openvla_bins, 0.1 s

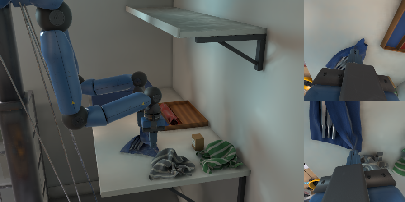R 5 187 1362, 1 94 35, 98 -9 20, 2. L -56 108 1544, 1 94 35, 97 -9 21, 2. Base. Camera 709, -1 -94 -35

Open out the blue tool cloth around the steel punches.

132 127 129 127 128 129 0 134 125 128 128 127 129 0 128 128 128
